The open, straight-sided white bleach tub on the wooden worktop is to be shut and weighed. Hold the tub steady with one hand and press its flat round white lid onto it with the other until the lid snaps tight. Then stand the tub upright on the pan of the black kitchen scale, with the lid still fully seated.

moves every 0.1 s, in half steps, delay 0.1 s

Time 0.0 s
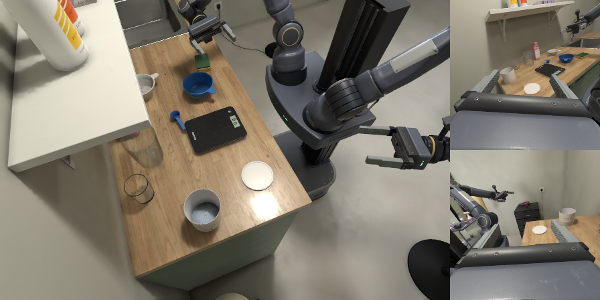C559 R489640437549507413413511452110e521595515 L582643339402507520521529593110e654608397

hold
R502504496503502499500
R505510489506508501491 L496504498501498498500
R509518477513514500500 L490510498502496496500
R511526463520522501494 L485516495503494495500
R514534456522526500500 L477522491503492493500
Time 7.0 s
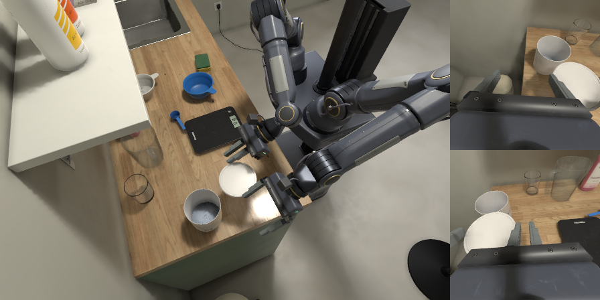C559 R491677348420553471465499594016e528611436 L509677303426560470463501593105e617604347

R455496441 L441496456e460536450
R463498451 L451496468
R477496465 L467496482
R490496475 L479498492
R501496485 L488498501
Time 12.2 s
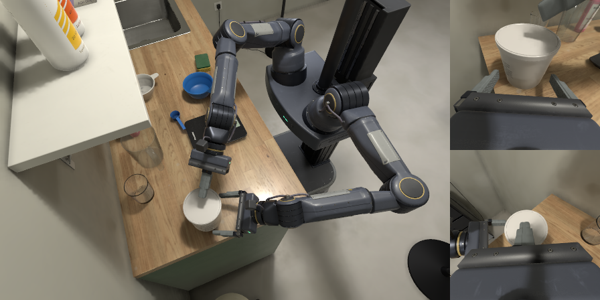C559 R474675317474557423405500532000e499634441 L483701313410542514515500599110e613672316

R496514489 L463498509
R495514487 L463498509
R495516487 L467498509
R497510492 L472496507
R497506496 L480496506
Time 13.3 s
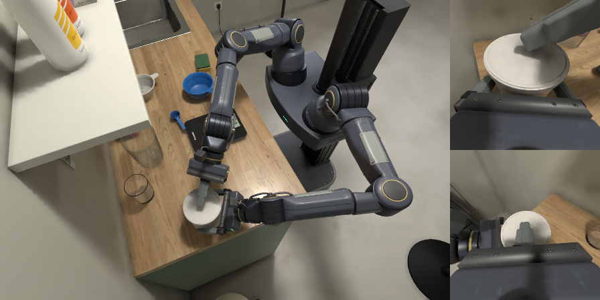C559 R472680313474557423405500532000e500640436 L472701315411542514515500599110e602670314

hold
hold
hold
hold
hold
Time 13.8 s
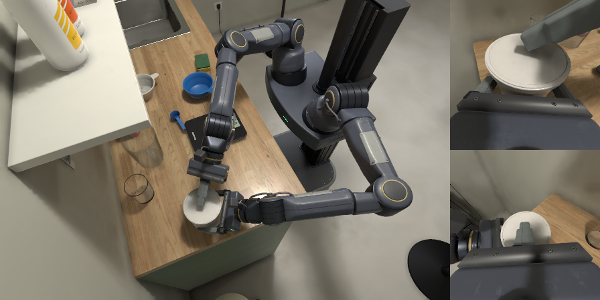C559 R472680313474557423405500532000e500640436 L471701315411542514515500599104e602670314

hold
R503500504
R503506504
R501510503
R501510503
R501510503
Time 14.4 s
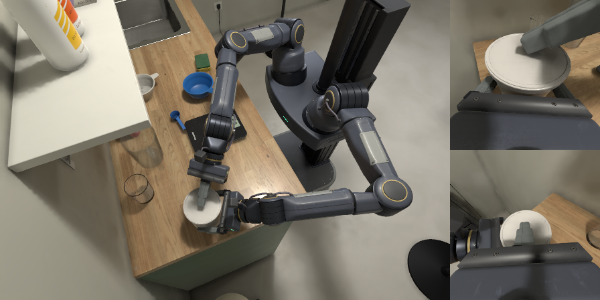C559 R473682313474557423405500532000e500641436 L471701315411542514515500599104e602670314

R503512504
R503518504
R503522504
R503528504
R503532504
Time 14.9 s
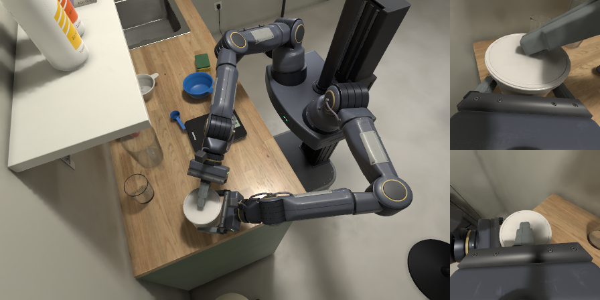C559 R472682313473556421405500532000e499641436 L471701315411542514515500599104e602671314

R505536504
R505540504
R504544506
R504550506
R500500500500500500500 L499500502500500500500
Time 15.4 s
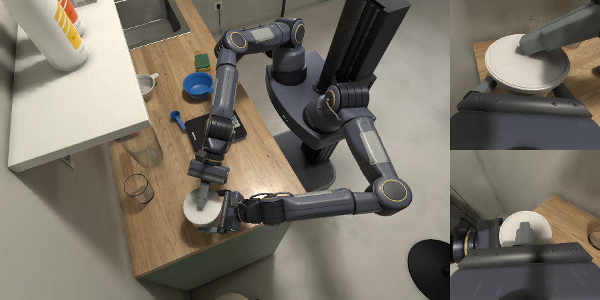C559 R472682313473553420405500532000e499641437 L471701315410542514515500599104e602671314

hold
R500500500
hold
hold
hold
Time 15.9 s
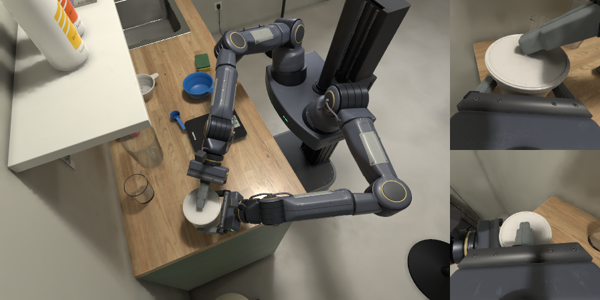C559 R472682312473553420405500532000e499641437 L471701315410541514515500599104e602671314

R506490507
R505478513
R504454524
R502442538500502500500 L503498504
R491452566500508500500 L502490505
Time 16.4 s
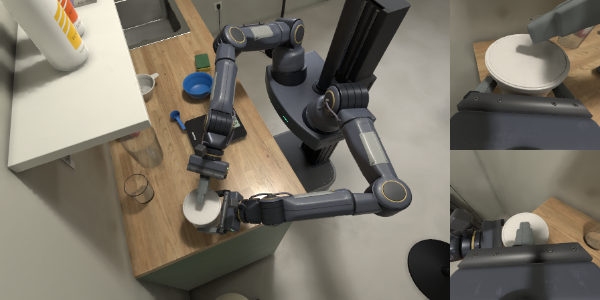C559 R472675317472554420406500533000e498635441 L471701315410542514515500599104e602671314

R476470593501512498500 L502478510
R465480610501514498500 L500456522500502500500
R464486613503514499500 L502446537500504500500
R465488610503514499500 L504458566500512500500
R465488610503514499510 L504478595499520502500
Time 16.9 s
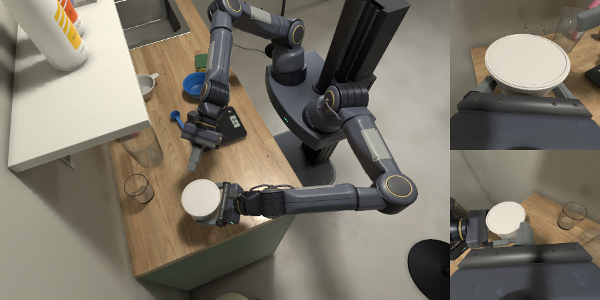C559 R465670340464555424409500543000e496621458 L471693320411542516517500598104e602665314

R464488609500514500506 L504492613499526502500e487504498
R463490611500514500511 L504496617500528500500e479504499
R465488612503514499500 L504498617500528500500e477506498
R465490614503514499517 L506498618500528500500e472508498
R467488611501514498500 L507498616500528500500e465506499
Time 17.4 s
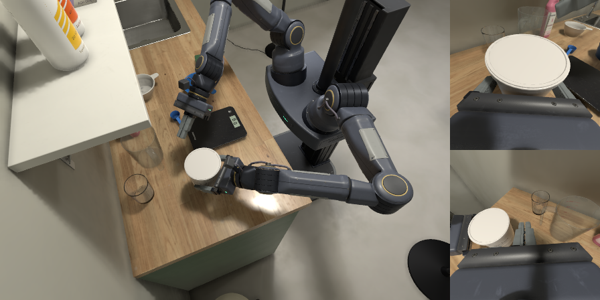C559 R455666370455556430416500555002e499607483 L472691351417542538542500591104e597664313

R466490612501514498540 L507498621500530500500e461508499
R467488611503514499534e533470566 L506498618500528500500
R469488612502514501540e536472564 L507498616500528500500
R470486610500514500500 L508498614500528500500
R469490612501514498533 L508500614500528500500
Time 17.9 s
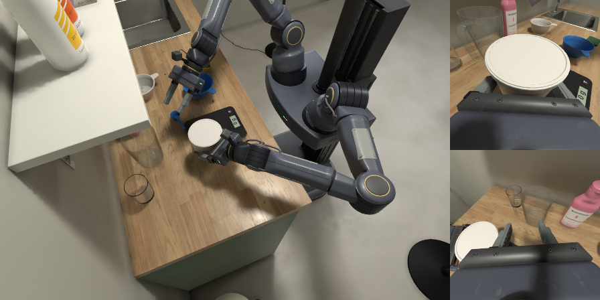C559 R447664396447556436423500564063e506601498 L473691379428542556561500579104e588664313

R470490610503514499500 L507496601500524500500
R471490608503514499523 L506496585500520500500
R473490598502512501500 L505498560500514500500
R475490585500510500507 L504500537500508500500
R484494561500508500500 L503498517
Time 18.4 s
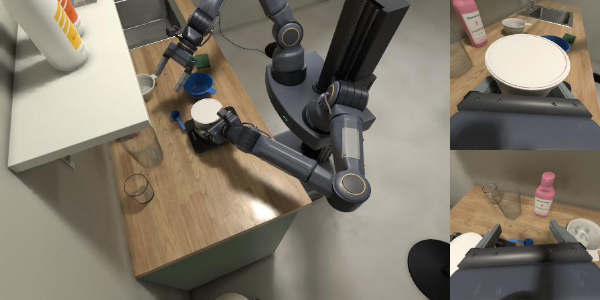C559 R438662423440557444431499572109e516597513 L474691400440542568575500567104e574665315

R492494536
R497496516
hold
hold
hold
hold
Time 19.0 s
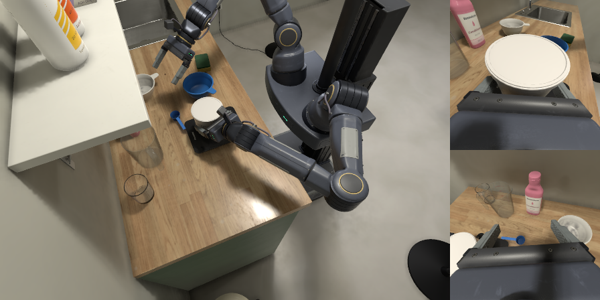C559 R436661430439557445433500574110e519597518 L474691401440542568575500566104e573665316

hold
L503500499
R503500499
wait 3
L502504501
L502510501
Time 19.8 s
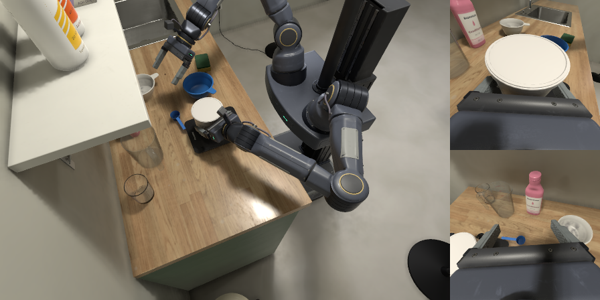C559 R436661430439557445433500574110e518597518 L474691401440542568575500566104e573665316

L502518501
L502520501
L502518501
L502512501
hold
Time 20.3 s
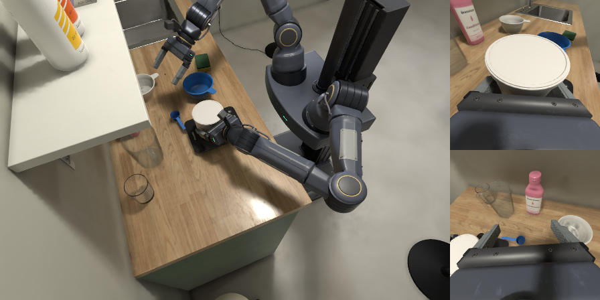C559 R436661430439557445433500574110e518597518 L474696401440542568575500566104e573669316

hold
hold
L502500501500502500510
hold
hold
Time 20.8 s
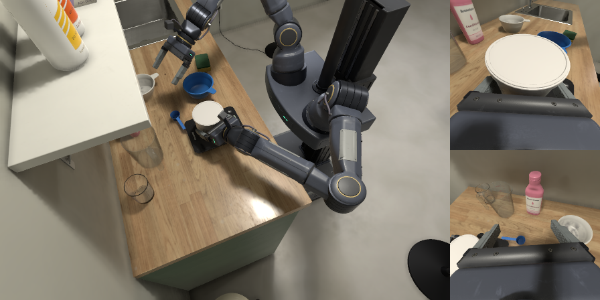C559 R436661430439557445433500574110e518597518 L474696401440542569575500566105e573670316

hold
L505498498
L511498490
L523498475e532504493
L536500462e554506488
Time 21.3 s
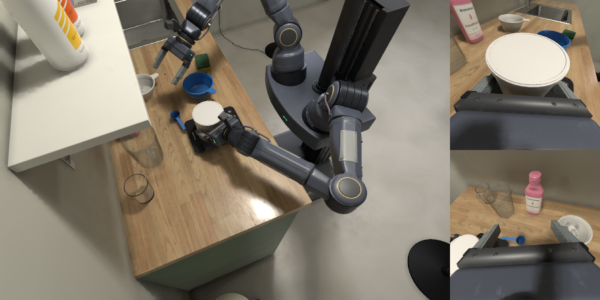C559 R436661430439557445433500574110e518597518 L476696399440542569575500566110e577671315

L545496453e568500488
L546490449e568502492
L546468451e564496495
L545442453
L540426457
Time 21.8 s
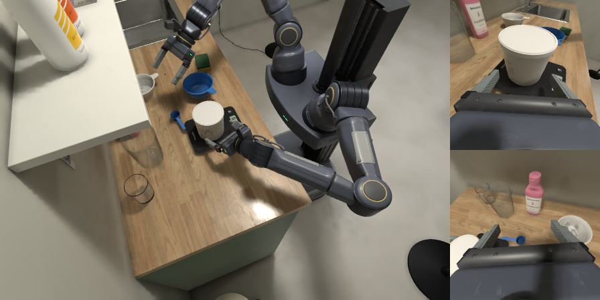C559 R436661430439557445433500574110e518597518 L487692387440542569575500566110e594670313

L536424462
L527438471
L520456481
L511476492
L505490498
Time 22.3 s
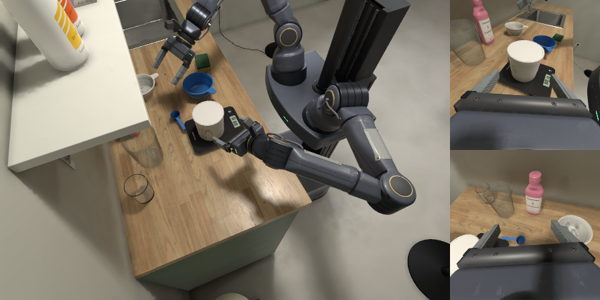C559 R436661430439557445433500574110e518597518 L494678379440542568575500566110e602666313

hold
hold
hold
hold
hold
